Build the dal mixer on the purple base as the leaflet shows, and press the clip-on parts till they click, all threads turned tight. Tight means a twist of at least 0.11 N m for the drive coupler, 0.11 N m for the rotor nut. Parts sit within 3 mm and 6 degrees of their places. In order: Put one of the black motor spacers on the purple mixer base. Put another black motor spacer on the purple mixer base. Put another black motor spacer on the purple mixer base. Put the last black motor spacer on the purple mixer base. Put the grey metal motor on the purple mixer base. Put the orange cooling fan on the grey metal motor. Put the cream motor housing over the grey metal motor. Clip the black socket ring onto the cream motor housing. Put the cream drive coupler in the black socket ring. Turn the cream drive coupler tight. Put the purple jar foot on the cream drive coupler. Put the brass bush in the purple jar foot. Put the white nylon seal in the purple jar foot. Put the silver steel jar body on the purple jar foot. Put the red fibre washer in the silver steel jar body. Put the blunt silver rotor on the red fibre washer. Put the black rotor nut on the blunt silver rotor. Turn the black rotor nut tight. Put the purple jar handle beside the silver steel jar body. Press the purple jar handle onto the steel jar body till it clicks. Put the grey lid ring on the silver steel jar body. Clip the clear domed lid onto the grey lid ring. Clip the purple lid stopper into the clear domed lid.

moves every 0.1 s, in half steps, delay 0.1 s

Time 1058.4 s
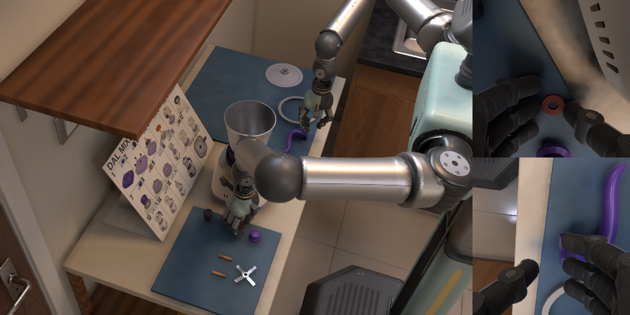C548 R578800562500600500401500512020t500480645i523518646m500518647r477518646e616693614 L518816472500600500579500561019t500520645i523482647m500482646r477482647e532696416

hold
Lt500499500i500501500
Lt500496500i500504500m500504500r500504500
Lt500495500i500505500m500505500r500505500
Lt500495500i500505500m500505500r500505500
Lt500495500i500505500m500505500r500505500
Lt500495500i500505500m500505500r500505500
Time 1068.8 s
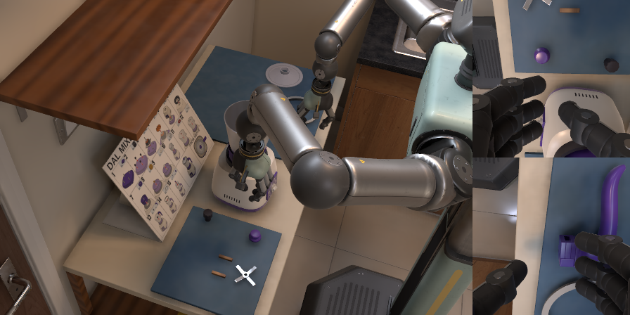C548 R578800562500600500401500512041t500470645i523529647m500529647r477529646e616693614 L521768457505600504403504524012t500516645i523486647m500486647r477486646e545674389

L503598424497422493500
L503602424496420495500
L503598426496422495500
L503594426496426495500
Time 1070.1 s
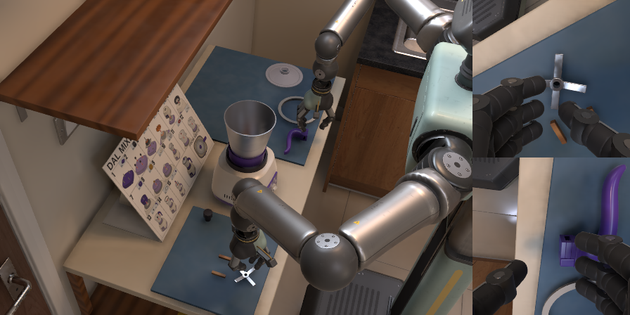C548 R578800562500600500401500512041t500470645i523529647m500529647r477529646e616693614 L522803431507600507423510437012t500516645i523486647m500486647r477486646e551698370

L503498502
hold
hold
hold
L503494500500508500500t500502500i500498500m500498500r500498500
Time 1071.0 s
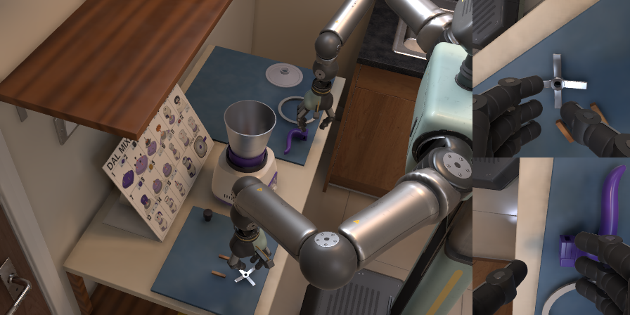C548 R578800562500600500401500512041t500470645i523529647m500529647r477529646e616693614 L522802431508600505411509455016t500518645i523484647m500484647r477484646e550697372

L502498501498576503500e485486521
L502498501499576502500
L503498502499576502500
L502500501499578502500
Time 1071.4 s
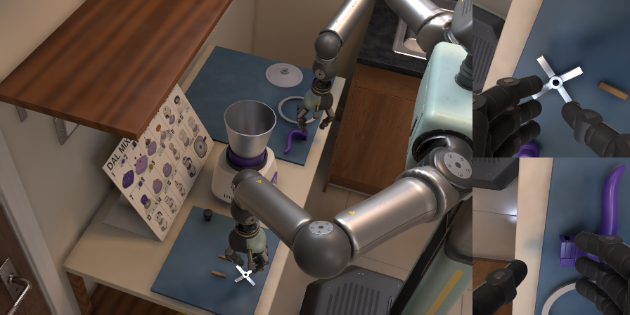C548 R578800562500600500401500512041t500470645i523529647m500529647r477529646e616693614 L522801431508600500400508503017t500518645i523483647m500484647r477484646e548695375

L502502501498576499500
L502502501498572499500e488504516
L503502502500566497500
L504502501500550497500
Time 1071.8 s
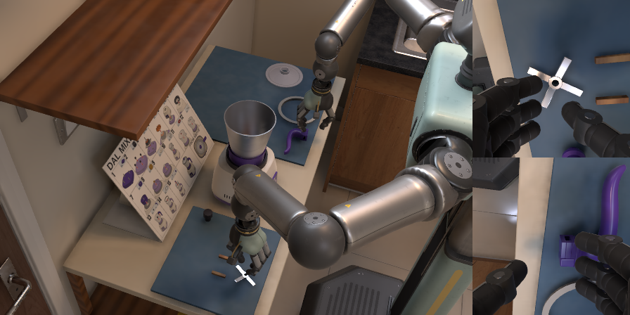C548 R578800562500600500401500512041t500470645i523529647m500529647r477529646e616693614 L522802431507600495417509556017t500518645i523483647m500484647r477484646e546694378

L503502500498532499500
L503500500498516499500
hold
hold
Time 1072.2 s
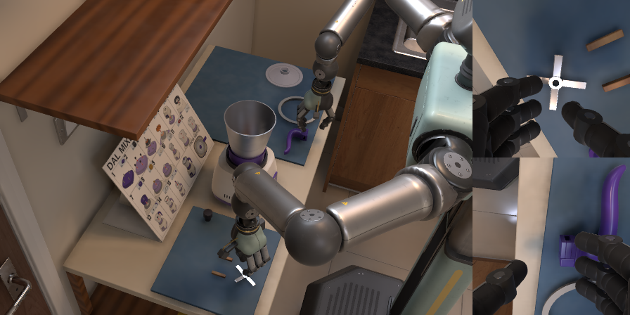C548 R578800562500600500401500512041t500470645i523529647m500529647r477529646e616693614 L522802431507599492436510576017t500518645i523483647m500484647r477484646e545694380

L501506498500500503500
L501516498
L504534498500502500500
L503546500
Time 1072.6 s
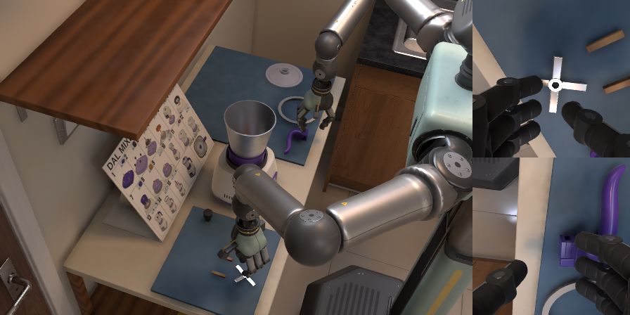C548 R578800562500600500401500512041t500470645i523529647m500529647r477529646e616693614 L522805431506600492436510576017t500518645i523483647m500484647r477484646e544696380

L503546500e491536509
L503538500e495534504
L501524498e497522500
L503510500e498510503
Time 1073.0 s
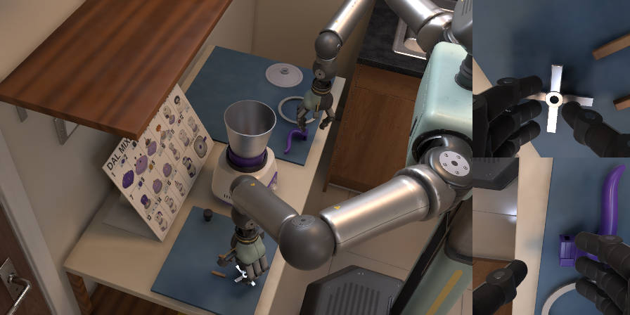C548 R578800562500600500401500512041t500470645i523529647m500529647r477529646e616693614 L522814431507599492436510577017t500518645i523483647m500484647r477484646e543701381

Le498504503
L504502498500502500500
hold
hold
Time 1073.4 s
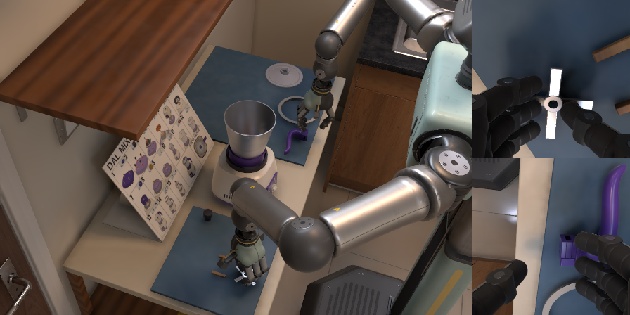C548 R578800562500600500401500512041t500470645i523529647m500529647r477529646e616693614 L522815431506600493437510577016t500517644i523483647m500484647r477484646e543702381

Lt500500501i500502500m500502500r500501500
Lt500496501i500505500m500505500r500505500
L503500500m500505500
L504500498t500496500i500505500m500506500r500505500
Lt500495500i500505500m500506500r500505500
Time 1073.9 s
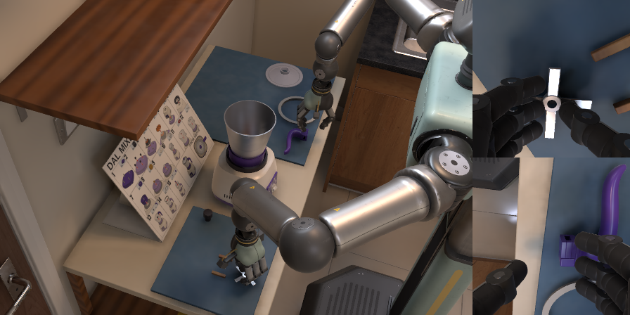C548 R578800562500600500401500512041t500470645i523529647m500529647r477529646e616693614 L522815431506600493437509577009t500515645i523487647m500488647r477488647e543702381

L502498497t500495500i500505500m500506500r500505500
Lt500495500i500505500m500507499r500505500
Lt500495500i500505500m500502499r500505500
Lt500499500i500501500m500503499r500501500
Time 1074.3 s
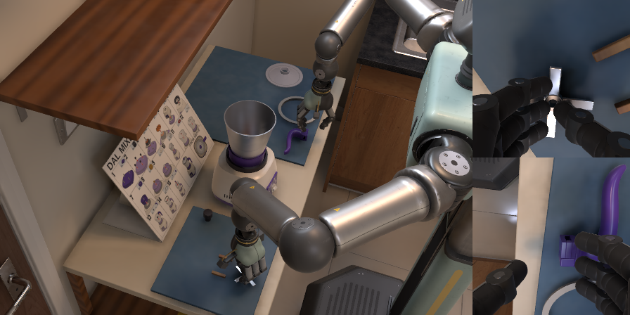C548 R578800562500600500401500512041t500470645i523529647m500529647r477529646e616693614 L522815431506600492437510577000t500510645i523493647m500492648r477492647e543702381

Lt500496498i500502499m500505498r500502499
L503500500t500492495i500504497m500507497r500504497
Lt500489494i500505497m500508496r500506497
L503498500
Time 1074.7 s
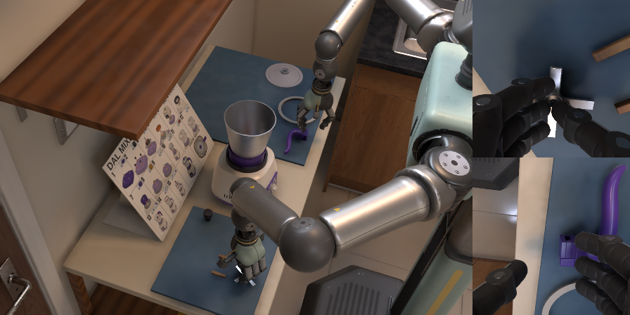C548 R578800562500600500401500512041t500470645i523529647m500529647r477529646e616693614 L522815431506600492437510577000t500510645i523495646m500492647r477495646e543702381

hold
hold
L503484500
L500466503
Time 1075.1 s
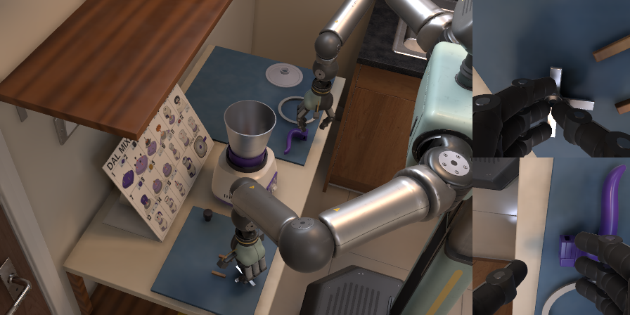C548 R578800562500600500401500512041t500470645i523529647m500529647r477529646e616693614 L522813431506599492437510577000t500509645i523495646m500492647r477495646e543702381

L502438518
L503412534
L502396556
L503390571e483426554
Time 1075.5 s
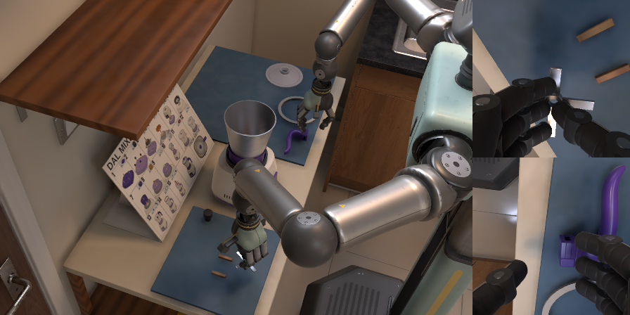C548 R578800561500600500401500512041t500470645i523529647m500529647r477529646e616693614 L522796438506600493437509577000t500509645i523495646m500492647r477495646e543694382

L504390577e486410568
L503386578498502499500e493408571
L503388578e501406574
L504392574e509410573
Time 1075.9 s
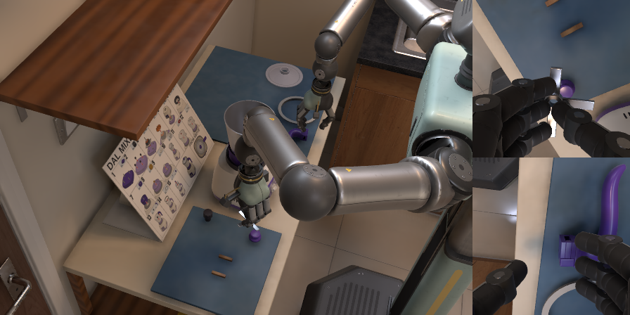C548 R578800562500600500401500512041t500470645i523529647m500529647r477529646e616693614 L522772455506599492438510577000t500509645i523495646m500492647r477495646e542674397

L504392574e520410576
L504390577500502500500e526418577
L503388578e534420580
L504394581e537428585
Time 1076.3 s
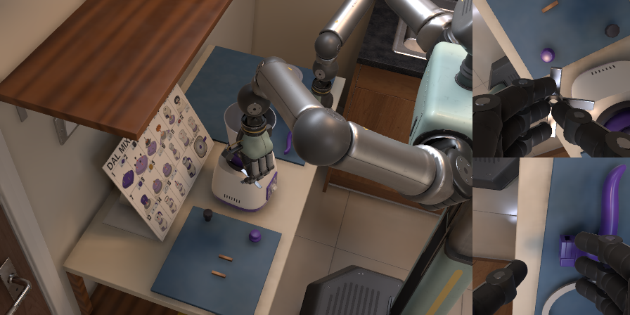C548 R578800562500600500401500512041t500470645i523529647m500529647r477529646e616693614 L523749472506599492438510578000t500509645i523495646m500492647r477495646e548655412

L502412594e539440601
L502436607e531462615
L503458617500502500500
L504482616
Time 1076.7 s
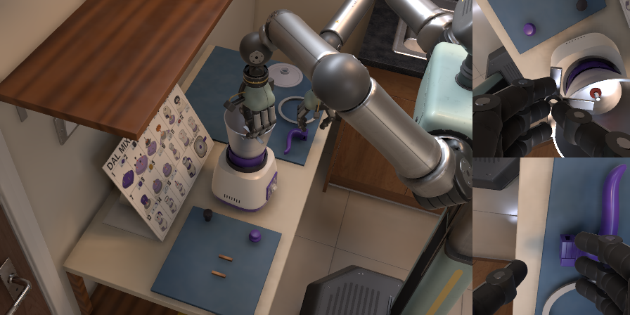C548 R578800562500600500401500512041t500470645i523529647m500529647r477529646e616693614 L523733495506599492439510578000t500509645i523495646m500492647r477495646e555646435

L502522580
L500552534
L501552506
L502532494
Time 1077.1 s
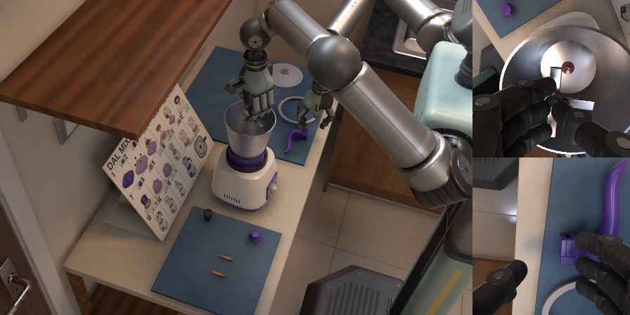C548 R578800562500600500401500512041t500470645i523529647m500529647r477529646e616693614 L523740508506599491439511579000t500509645i523495646m500492647r477495646e554650446

L502514494
hold
hold
hold
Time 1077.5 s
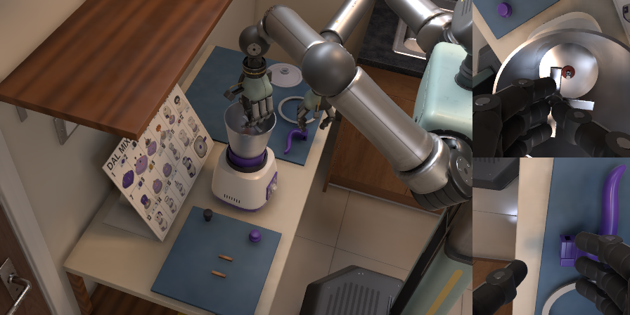C548 R578800562500600500401500512041t500470645i523529647m500529647r477529646e616693614 L523743507506600492439510578000t500509645i523495646m500492647r477495646e552652446

hold
hold
L502500494
L500500493
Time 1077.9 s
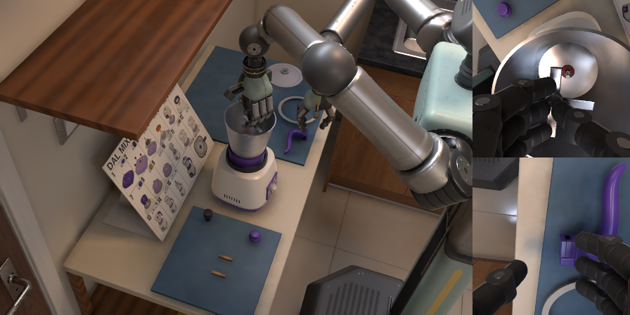C548 R578800562500600500401500512041t500470645i523529647m500529647r477529646e616693614 L522743507506600492439510579000t500509645i523495646m500492647r477495646e552652446

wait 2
L502498497
hold
L501502498
L500512503
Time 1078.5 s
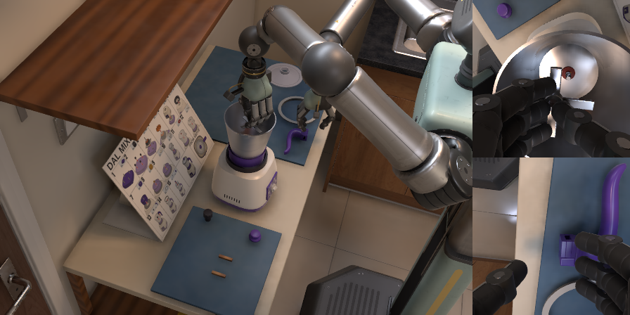C548 R578800562500600500401500512041t500470645i523529647m500529647r477529646e616693614 L522743507506600492439510579000t500509645i523495646m500492647r477495646e552652446

L498528506
L494546513
L494554513
L497552508
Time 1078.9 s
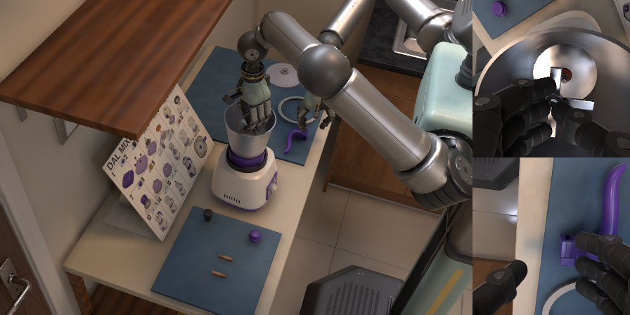C548 R578800562500600500401500512041t500470645i523529647m500529647r477529646e616693614 L521751509506599492439510578000t500509645i523495646m500492647r477495646e549658449

L500542500
L502526497
L502512497
hold
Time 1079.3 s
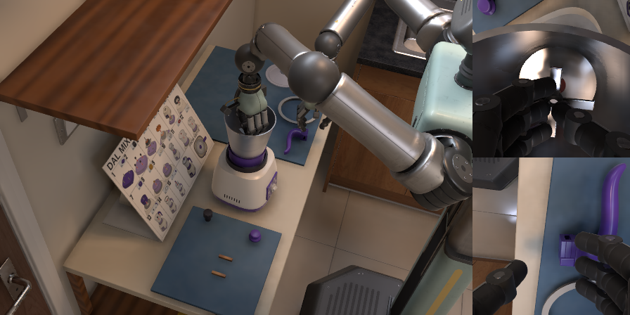C548 R578800562500600500401500512041t500470645i523529647m500529647r477529646e616693614 L521759510506599492439510578000t500509645i523495646m500492647r477495646e547662450

L502500497
hold
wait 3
L501498498
hold
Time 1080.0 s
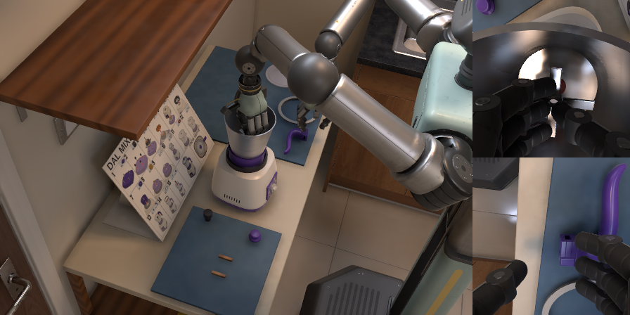C548 R578800562500600500401500512041t500470645i523529647m500529647r477529646e616693614 L521760510506599492439510579000t500509645i523495646m500492647r477495646e547662450

hold
L502498497
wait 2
L502502497
L501506496501500498500
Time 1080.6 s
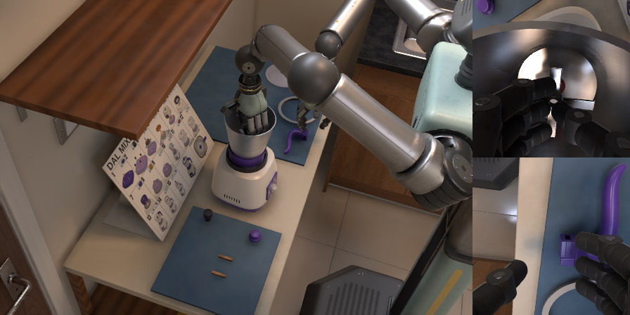C548 R578800562500600500401500512041t500470645i523529647m500529647r477529646e616693614 L521760510506599492439510578000t500509645i523495646m500492647r477495646e547662450

L501510496
L501510496
L502510497
L502508497
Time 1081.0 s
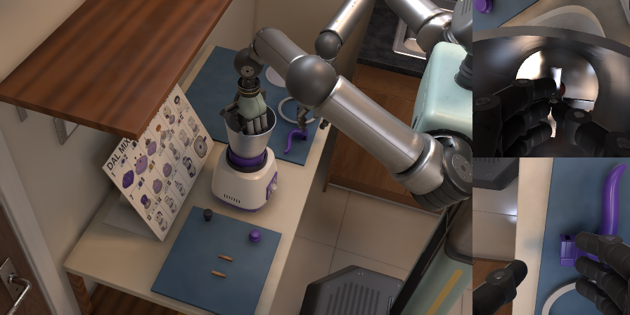C548 R578800562500600500401500512041t500470645i523529647m500529647r477529646e616693614 L521762510507599492439510579000t500509645i523495646m500492647r477495646e546664450

L502510497
L502510497
hold
hold
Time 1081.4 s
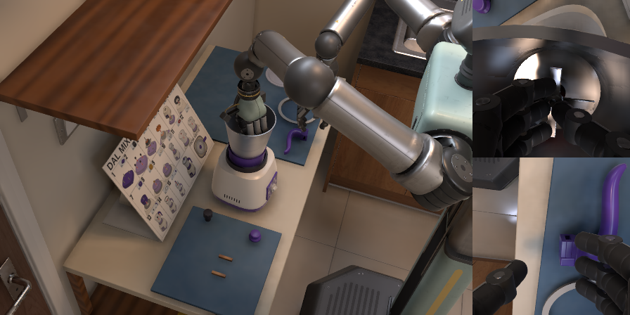C548 R578800562500600500401500512041t500470645i523529647m500529647r477529646e616693614 L521764510507599492439510579000t500509645i523495646m500492647r477495646e545665450

hold
hold
hold
hold
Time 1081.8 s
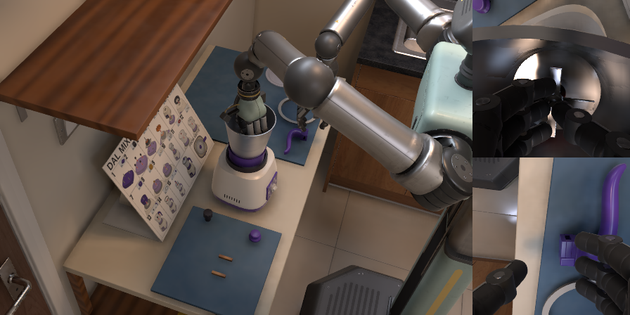C548 R578800562500600500401500512041t500470645i523529647m500529647r477529646e616693614 L521764510506599492439510579000t500509645i523495646m500492647r477495646e545665450

hold
Lt500490496m500508497r500503499
Lt500495497i500500499m500504498r500499500
Lt500502500i500494501m500497499r500494501
Lt500506500i500491501m500494499r500491501
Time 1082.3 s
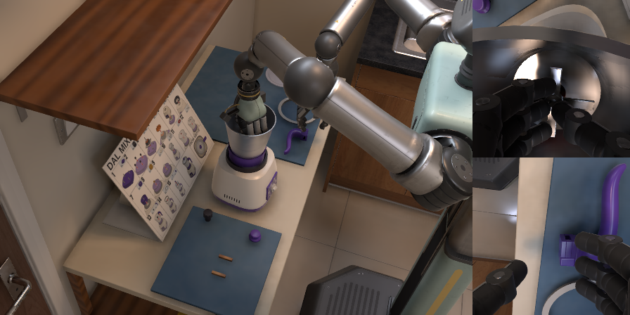C548 R578800562500600500401500512041t500470645i523529647m500529647r477529646e616693614 L521764510506599492439510579000t500509644i523494645m500491647r477495646e545665450

Lt500508501m500494499r500492501
hold
Lt500503500
hold
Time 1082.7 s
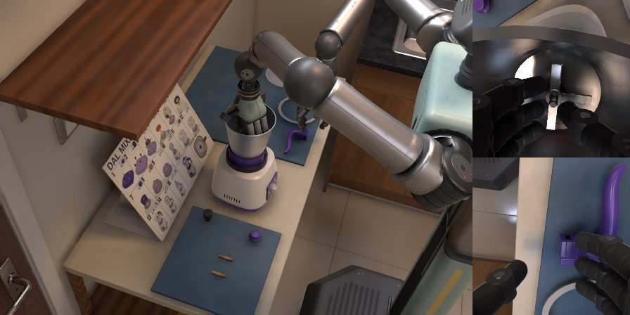C548 R578800562500600500401500512041t500470645i523529647m500529647r477529646e616693614 L521764510506599492439510579013t500516645i523486646m500485646r477486647e545665450

L501494498
L501482498
L501462498
L502436497
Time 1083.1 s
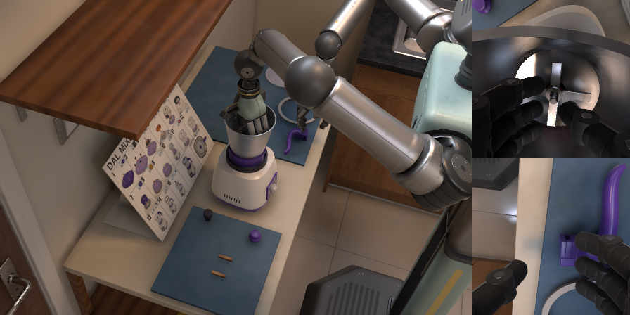C548 R578800562500600500401500512041t500470645i523529647m500529647r477529646e616693614 L521760510507599492439510579013t500516645i523486647m500485646r477486647e546663450

L503412495
L509400491499496502500e536448498
L521408478499484502500e531448480
L550436447499458504500e518454437
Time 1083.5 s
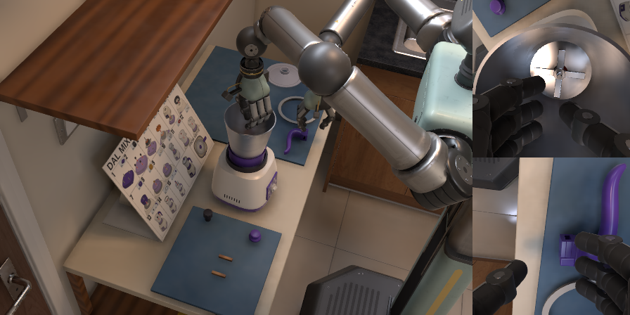C548 R578800562500600500401500512041t500470645i523529647m500529647r477529646e616693614 L522741508506600492435510575013t500516645i523486646m500485646r477486647e552652447

L578464418498434506500e506466394
L592484401500424507500e506476381
L592494401500422507500e509486387
L589500406499420504500e509498394
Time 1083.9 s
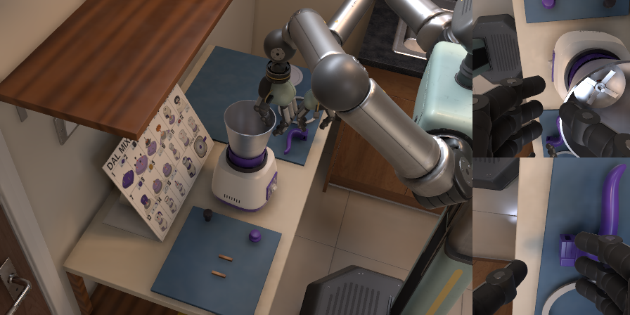C548 R578800562500600500401500512041t500470645i523529647m500529647r477529646e616693614 L538736492504600494408506539013t500516645i523486646m500485646r477486647e554646428

L561500421500420503500
L490500449499420504500e503508451
L423502477500420503500e501500491
L385502492500420503500e488506516
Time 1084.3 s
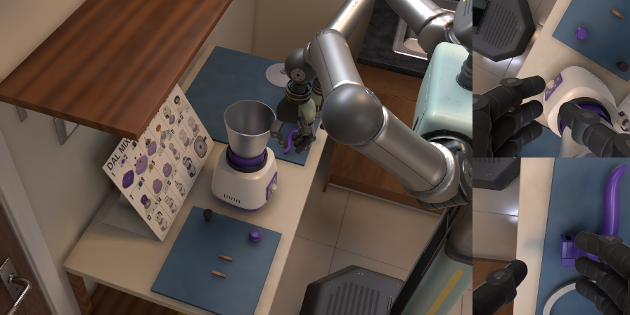C548 R578800562500600500401500512041t500470645i523529647m500529647r477529646e616693614 L540736478503600497404502472013t500516645i523486647m500485646r477486647e556646409

L375506497500422503500e475520529
L376522498499426504500e466534535
L387544496501432506500e458544534
L410578495502444504500e453558528
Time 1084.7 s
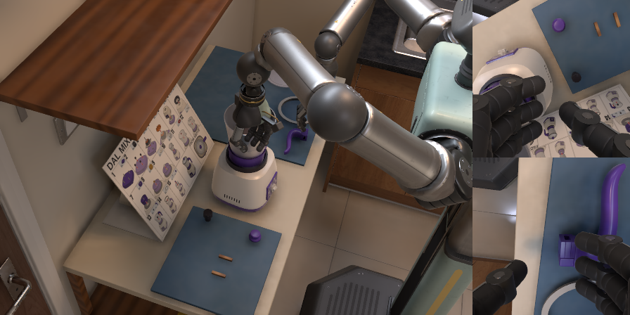C548 R578800562500600500401500512041t500470645i523529647m500529647r477529646e616693614 L516740478502600498429500430013t500516645i523486647m500485646r477486647e552650413

L433606497502458504500e447576519
L455622498500472503500
L468630500502480501500
L473632500502482501500
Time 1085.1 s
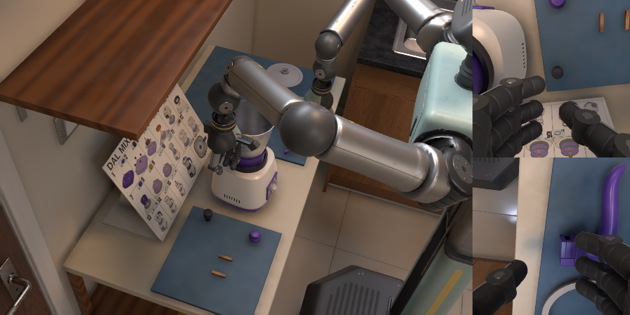C548 R578800562500600500401500512041t500470645i523529647m500529647r477529646e616693614 L501767477502600499454500411013t500516645i523486647m500485646r477486647e539669418

L476628500502484504500
L476624500502484504500e468594517
L478612499502484501500e476586520
L486582500502488501500
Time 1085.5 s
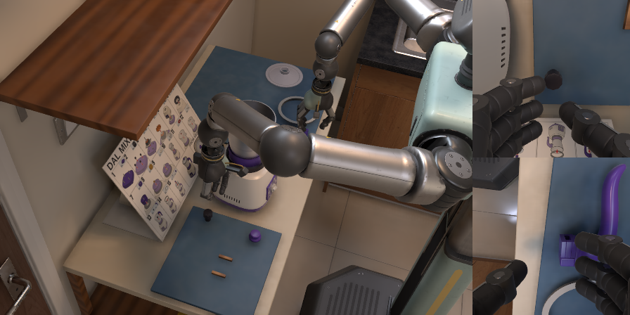C548 R578800562500600500401500512041t500470645i523529647m500529647r477529646e616693614 L495793477501600500466500406013t500516645i523486647m500485646r477486647e533687422

L493548500
L498520499502498501500
hold
hold
